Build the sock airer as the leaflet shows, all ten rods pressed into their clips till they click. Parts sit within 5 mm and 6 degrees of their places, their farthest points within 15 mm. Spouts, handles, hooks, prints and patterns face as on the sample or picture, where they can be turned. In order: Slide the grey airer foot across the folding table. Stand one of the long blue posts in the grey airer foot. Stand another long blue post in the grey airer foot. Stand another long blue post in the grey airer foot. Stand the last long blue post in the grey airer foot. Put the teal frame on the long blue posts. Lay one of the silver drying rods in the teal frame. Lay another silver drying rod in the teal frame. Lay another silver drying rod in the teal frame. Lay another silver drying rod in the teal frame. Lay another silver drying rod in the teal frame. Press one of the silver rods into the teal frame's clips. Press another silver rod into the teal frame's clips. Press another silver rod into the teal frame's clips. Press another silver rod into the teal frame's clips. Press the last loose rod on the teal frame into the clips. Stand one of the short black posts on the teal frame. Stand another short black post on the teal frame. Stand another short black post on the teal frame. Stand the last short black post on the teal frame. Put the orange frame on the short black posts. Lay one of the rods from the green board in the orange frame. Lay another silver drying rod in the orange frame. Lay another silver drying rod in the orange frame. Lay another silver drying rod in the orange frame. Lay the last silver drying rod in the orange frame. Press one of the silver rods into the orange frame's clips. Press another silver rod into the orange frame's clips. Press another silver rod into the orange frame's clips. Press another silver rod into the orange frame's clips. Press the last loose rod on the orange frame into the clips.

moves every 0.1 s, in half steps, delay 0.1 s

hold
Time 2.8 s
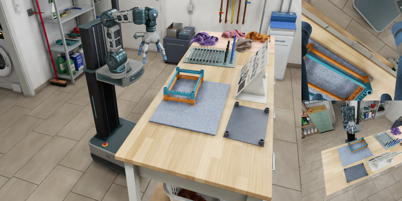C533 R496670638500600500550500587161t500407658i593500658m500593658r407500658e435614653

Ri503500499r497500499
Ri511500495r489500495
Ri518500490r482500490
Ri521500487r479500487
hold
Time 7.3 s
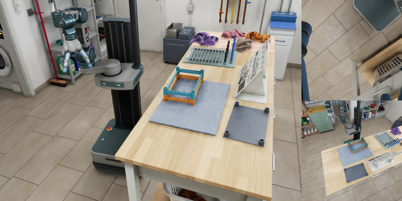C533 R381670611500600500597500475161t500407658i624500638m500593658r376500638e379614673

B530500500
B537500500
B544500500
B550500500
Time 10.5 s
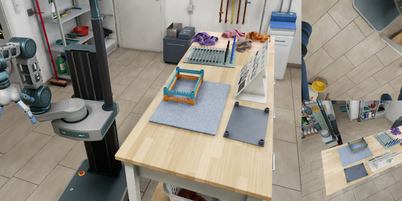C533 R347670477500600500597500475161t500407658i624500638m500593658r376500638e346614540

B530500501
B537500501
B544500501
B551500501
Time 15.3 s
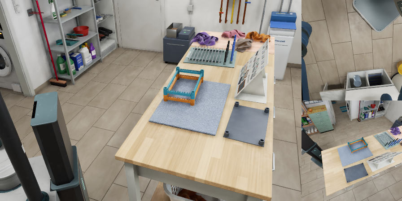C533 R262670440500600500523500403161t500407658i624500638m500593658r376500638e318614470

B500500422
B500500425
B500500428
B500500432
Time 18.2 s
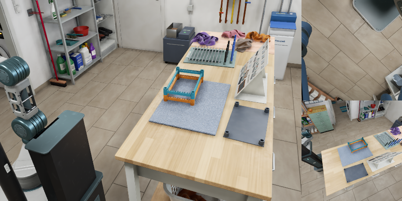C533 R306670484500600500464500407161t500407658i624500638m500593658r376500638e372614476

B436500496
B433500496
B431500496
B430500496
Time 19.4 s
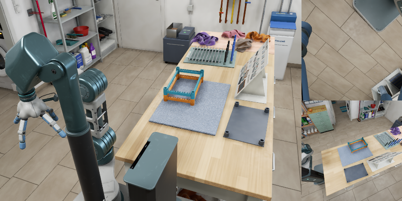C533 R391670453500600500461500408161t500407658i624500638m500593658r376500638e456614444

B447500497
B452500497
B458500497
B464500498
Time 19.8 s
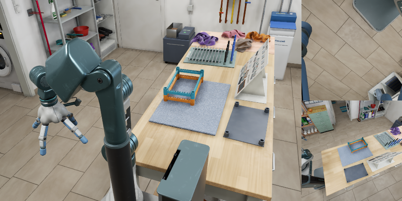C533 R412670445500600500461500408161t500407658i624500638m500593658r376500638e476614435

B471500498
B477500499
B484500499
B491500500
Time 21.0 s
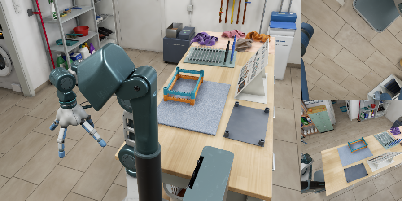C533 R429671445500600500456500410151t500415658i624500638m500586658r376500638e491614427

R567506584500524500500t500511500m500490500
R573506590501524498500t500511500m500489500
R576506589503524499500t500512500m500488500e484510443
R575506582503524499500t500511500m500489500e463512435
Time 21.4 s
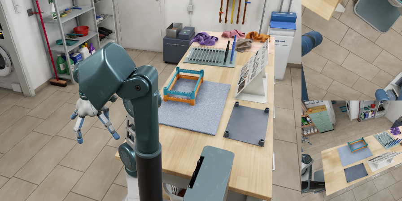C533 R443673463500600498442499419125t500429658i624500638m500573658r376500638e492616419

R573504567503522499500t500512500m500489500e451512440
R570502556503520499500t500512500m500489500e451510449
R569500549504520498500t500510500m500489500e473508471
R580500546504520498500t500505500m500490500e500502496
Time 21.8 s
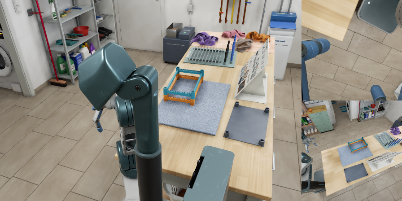C533 R458676477499600499430498429096t500445658i624500638m500559658r376500638e483617411

R593500544503522499500t500502500m500495500
R606510544503524499500t500504499i500500501m500496499r500500501
R604520539501524498500t500510498i497500503m500488498r503500503
R605524530501524498500t500499500i500500501m500499500r500500501
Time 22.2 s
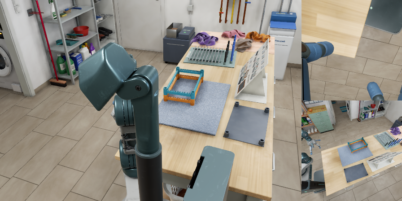C533 R479678485499600499419499441083t500450657i624500638m500552657r376500638e486616415

R608526525501524498500t500496501
R610526521501524498500t500495501
R608526520501524498500
R609528518501526498500
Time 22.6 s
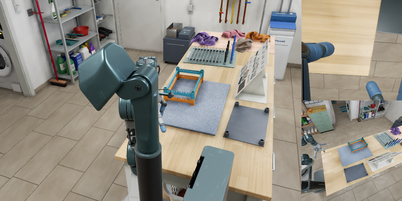C533 R502683490499600499410499456083t500449658i624500638m500551658r376500638e491615420

R611526519501526498500
R611526519501524498500
R609526518501524498500
R609526518501524498500
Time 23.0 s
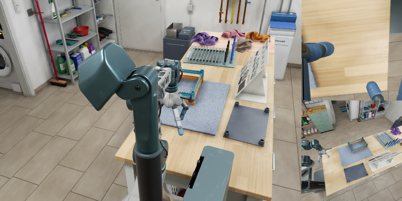C533 R525689493499600499404499473084t500449658i624500638m500551658r376500638e499614429

R609526518501524498500
R611526519501524498500
R609526518501524498500
R609526518501524498500
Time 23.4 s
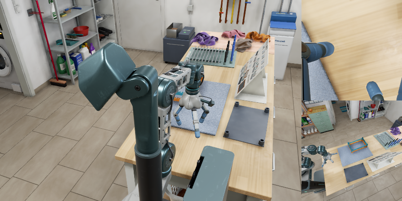C533 R549694496500600499400500491084t500449658i624500638m500551658r376500638e511615439

R609526518501524498500
R611526519501524498500
R608526520503524499500
R608526520503524499500
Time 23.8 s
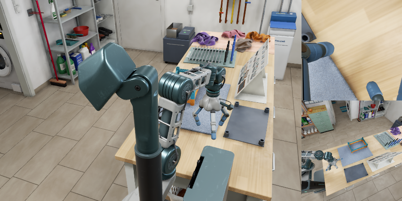C533 R572700499500600499400500508084t500449658i624500638m500551658r376500638e527620448

R609524518501524498500
R611524519501524498500
R608526520501524498500
R604528520501524498500
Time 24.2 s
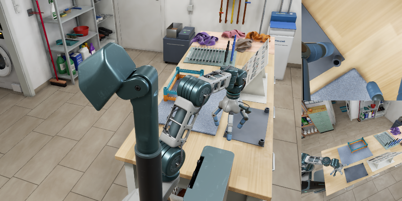C533 R595705502499600499403500526084t500449658i624500638m500551658r376500638e545630455

R593530518501522498500
R566532513501516498500
R539532508501512498500
R515518506
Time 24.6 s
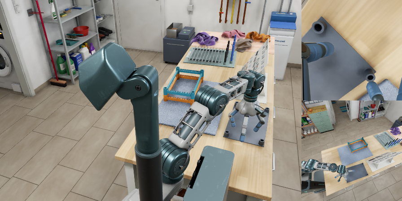C533 R613712504500600499408500539084t500449658i624500638m500551658r376500638e558643459

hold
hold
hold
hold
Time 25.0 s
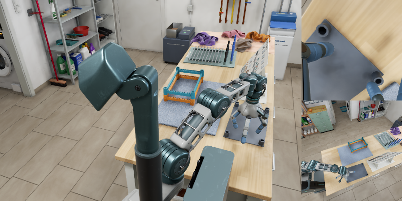C533 R614713505500600500409500541084t500449658i624500638m500551658r376500638e558644459

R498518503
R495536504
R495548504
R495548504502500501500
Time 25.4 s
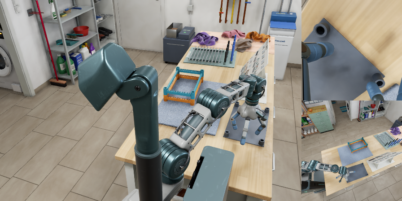C533 R613718506500600500409500541084t500449658i624500638m500551658r376500638e558645460

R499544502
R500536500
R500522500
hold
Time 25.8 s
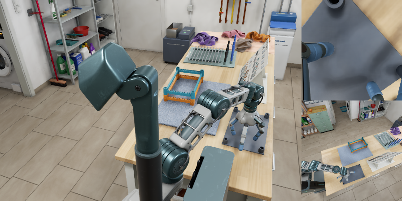C533 R613727506500600500409500541084t500449658i624500638m500551658r376500638e559647461

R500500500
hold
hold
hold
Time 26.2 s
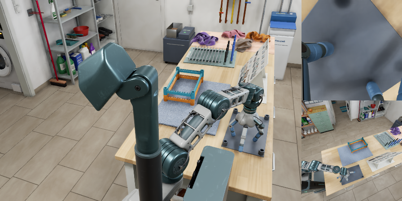C533 R613727506500600500409500541084t500449658i624500638m500551658r376500638e559647461

R496496484500498500500
R491494467
R486494455500498500500
R486498453
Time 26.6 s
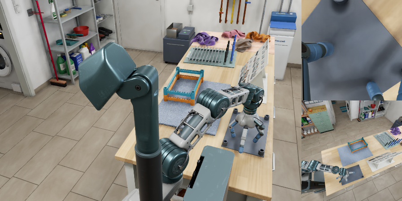C533 R612726502500600501408500540084t500449658i624500638m500551658r376500638e556641457

R486500453500498500500
R487502454500498500500
R489502459
R491504467498498499500
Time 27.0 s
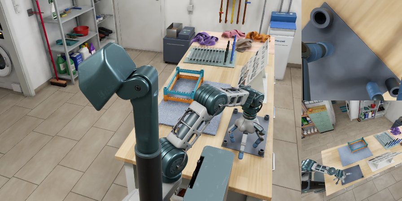C533 R609727492500600501408500539084t500449658i624500638m500551658r376500638e553635452

R495502481
hold
hold
hold
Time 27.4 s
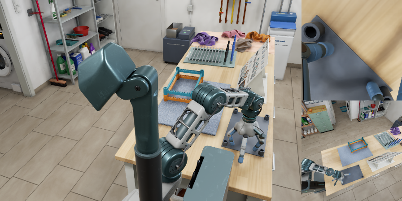C533 R608727489501600500407500538084t500449658i624500638m500551658r376500638e552633451

R498500499499502502500t500488500m500512500
R496500500499504502500t500476500m500524500
R496500500500504500500t500469500m500532500
Rt500474499m500526499
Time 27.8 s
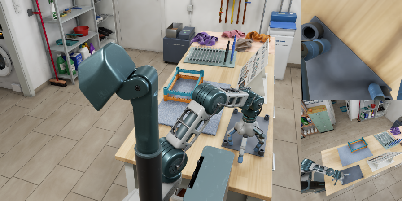C533 R607727489500600500408500539104t500437658i624500638m500560658r376500638e552633452

Rt500472497m500532497
Rt500470494m500538494
R505504496t500467492m500543491
Rt500464490m500549488
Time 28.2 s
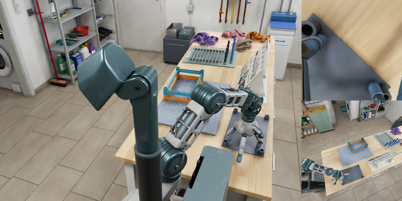C533 R606726489499600500408499539106t500433662i624500638m500558662r376500638e552633451

Rt500461488m500554485
Rt500458485m500558481
Rt500455483m500562477
Rt500452481m500566474
Rt500451480m500569471
Rt500450480m500570470
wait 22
R499506490
R493506484
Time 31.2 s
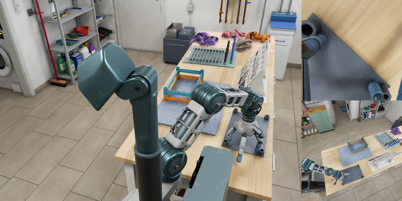C533 R606726489499600501408499539106t500433662i624500638m500558662r376500638e552633451

R489506471
R484506456
R478506441
R474506432
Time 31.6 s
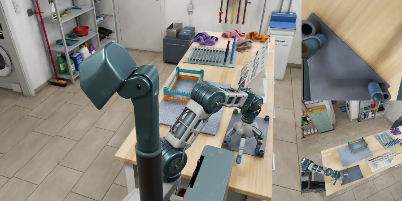C533 R605726486499600502408499540106t500432662i624500638m500557662r376500638e549630448

R472506429
R471506426
R467506424t500451480
R468506422
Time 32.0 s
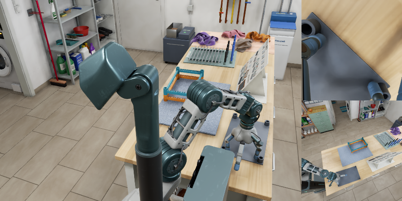C533 R600726474499600502409499540106t500431662i624500638m500556662r376500638e544624442

R467506424
R470506428
R471506433496500500500
R470506439496502500500
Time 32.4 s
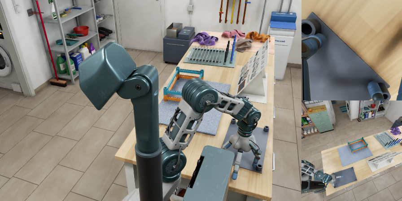C533 R595726463500600502408499540106t500431662i624500638m500556662r376500638e539620437

R462506449496508500500
R455506458496512500500
R443506463496518500500
R432506466496520500500t500452480
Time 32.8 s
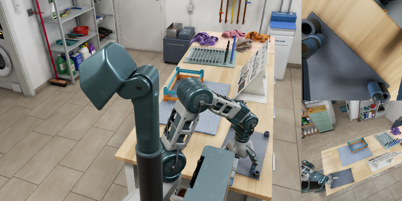C533 R588726456499600502411498546106t500430661i624500638m500555662r376500638e533618433

R426506472497522498500
R424506480497524498500
R422506488496526500500
R423506493494526499500
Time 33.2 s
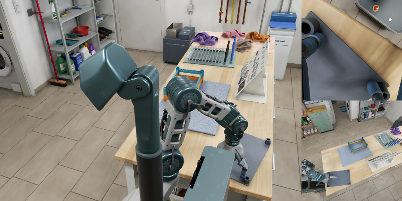C533 R576726452500600503421498561106t500429661i624500638m500554661r376500638e522615432

R425506499494526499500
R424506505496526500500
R422506511496528500500
R423506518494528499500e436500516
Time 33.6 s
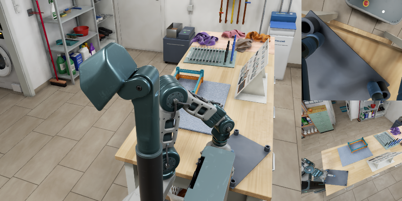C533 R563726453499600503434497575107t500428661i624500638m500554661r376500638e511614432

R427506523494528499500e436502523
R429506528494528499500e441502522
R429506531494528499500e446502518
R431506537494528499500e449502517
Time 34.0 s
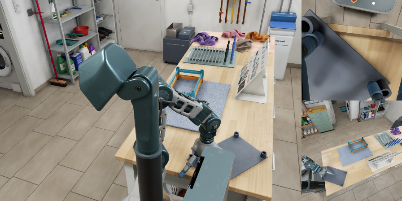C533 R552726458499600503453497588110t500426660i624500638m500554661r376500638e500614435

R428506537493526501500
R447500537495528497500t500489493m500492504
R457500540498528499500t500521511m500473514
R458500545498528499500t500528514m500471514
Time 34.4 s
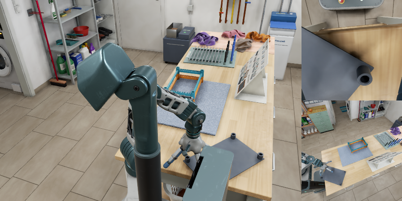C533 R539727467500600500472500596161t500385643i624500638m500611646r376500638e492615438

R458500545500528500500t500525511m500480508
R460500546500528500500
R462500547500528500500t500505501
R462500550500528500500
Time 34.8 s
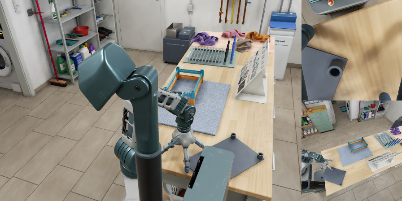C533 R531727477500600500493500600154t500414657i624500638m500586657r376500638e489615440

R464500551502526501500
R464500551502526501500
R466500552502526501500
R466500552500524500500
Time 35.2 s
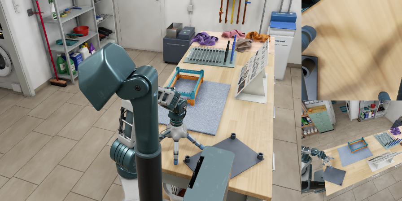C533 R524727488500600500513500599152t500415657i624500638m500585657r376500638e488617445

R466500552500522500500
R464500551502522501500
R466500547502520501500
R470500540502518501500
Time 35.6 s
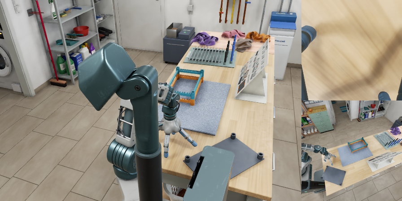C533 R517727499500600500530500595152t500415657i624500638m500585657r376500638e486619450

R468500532500510500500
R466500524500504500500
R459500520
R451498518
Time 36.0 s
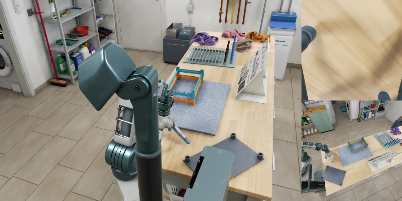C533 R510727505500600499536501593152t500415657i624500638m500585657r376500638e484620453

R446498518
R442500520
R442502520
R440500521
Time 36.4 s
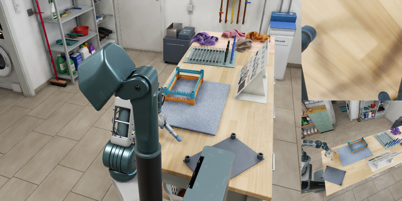C533 R498727510500600500536500593152t500415657i624500638m500585657r376500638e478620454

R441498519
R442500520
R444500521
R444500521
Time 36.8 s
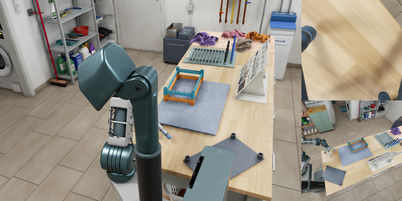C533 R486727514500600500536500593152t500415657i624500638m500585657r376500638e473622456

R449500517
R457500515
R465500512
R474500508
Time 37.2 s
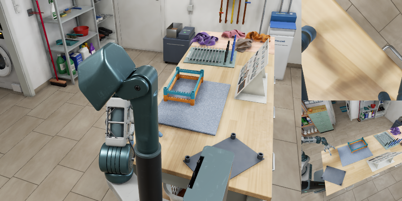C533 R476727518500600500536500593152t500415657i624500638m500585657r376500638e469623458

R485500505
hold
hold
hold
